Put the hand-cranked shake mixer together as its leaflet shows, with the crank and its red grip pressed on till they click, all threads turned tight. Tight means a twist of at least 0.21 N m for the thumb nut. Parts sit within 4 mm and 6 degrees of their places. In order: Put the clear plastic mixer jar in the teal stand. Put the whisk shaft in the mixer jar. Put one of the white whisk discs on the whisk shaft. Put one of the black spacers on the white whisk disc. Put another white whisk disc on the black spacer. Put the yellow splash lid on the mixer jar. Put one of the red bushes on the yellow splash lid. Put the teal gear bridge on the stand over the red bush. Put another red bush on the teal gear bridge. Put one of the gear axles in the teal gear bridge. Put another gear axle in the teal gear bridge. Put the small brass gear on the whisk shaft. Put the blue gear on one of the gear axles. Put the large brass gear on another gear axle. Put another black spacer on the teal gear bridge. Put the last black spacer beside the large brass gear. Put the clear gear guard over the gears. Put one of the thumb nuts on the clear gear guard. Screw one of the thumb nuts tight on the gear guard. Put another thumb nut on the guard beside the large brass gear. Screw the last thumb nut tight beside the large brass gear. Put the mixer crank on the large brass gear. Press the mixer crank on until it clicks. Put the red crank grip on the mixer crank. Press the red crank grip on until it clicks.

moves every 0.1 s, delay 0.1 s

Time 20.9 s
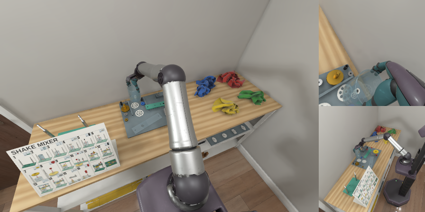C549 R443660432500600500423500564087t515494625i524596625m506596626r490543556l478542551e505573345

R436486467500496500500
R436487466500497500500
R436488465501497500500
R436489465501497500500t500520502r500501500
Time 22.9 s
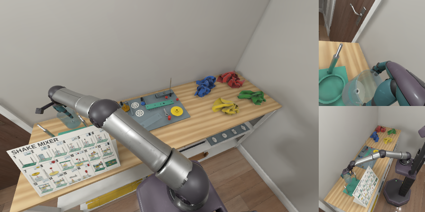C549 R350661367501600502412500548086t515495625i524596625m506596626r490543556l478542551e451588314

R490532453500497500500
R498527463500498500500
R502517477
R502509487
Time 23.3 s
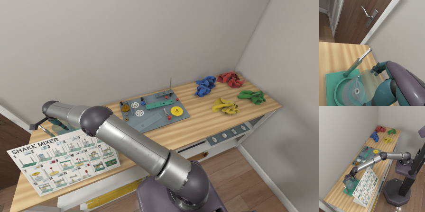C549 R348670355501600502411500546086t515495625i524596625m506596626r490543556l478542551e449587308

hold
hold
hold
R502498499
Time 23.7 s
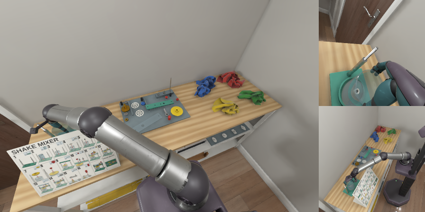C549 R348671354501600502411500546086t515495625i524596625m506596626r490543556l478542551e448587308

R501499499
R498504500
R494509500501500501500
R494512500
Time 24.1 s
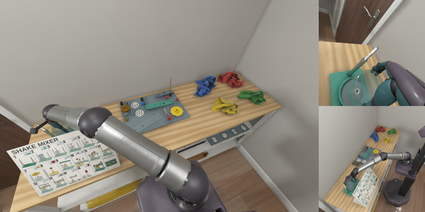C549 R347673354501600502411500546086t515495625i524596625m506596626r490543556l478542551e448589308

R496510500
R500509499
R501509499
R501508499
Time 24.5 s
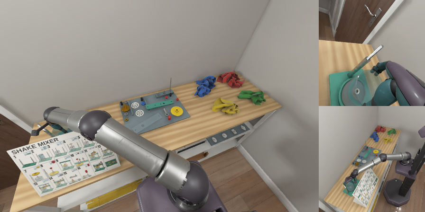C549 R345676354500600502411499546086t515495625i524596625m506596626r490543556l478542551e447592308

R501506499
R502503499
hold
hold
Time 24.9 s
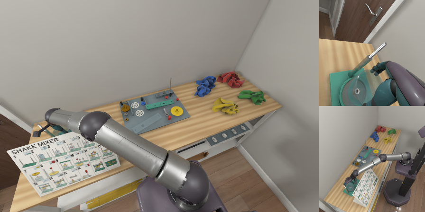C549 R345678354500600502411499546086t515495625i524596625m506596626r490543556l478542551e446593308

Rt499519503m501489499
hold
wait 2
R501499500t500516503i499491501m500492500
R501498500t500505501i500497500m500497500
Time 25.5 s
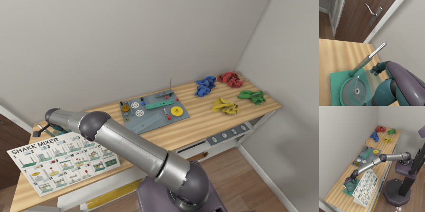C549 R345678354500600502411499546087t514493624i524595625m507595625r490543556l478542551e446593308

Rt500499500i500501500m500501500
R502496500t500498499i500503500m500503500
R502491499t500497499i500505500m500505500
R502485499i499506500m500510500r500498504l500498504
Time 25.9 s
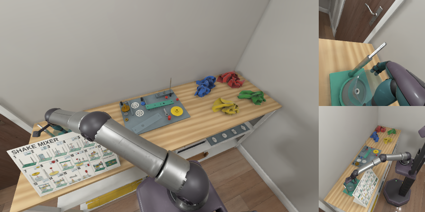C549 R345678354500600502411499546094t514489623i524598625m507598626r490543556l478542551e446593308

R501482499t501498500i499506500m500508500r500499503l500499503
R501481499i500504499r500498506l501498506
R501485499r500499504l501500503
Rr500500504l500500503
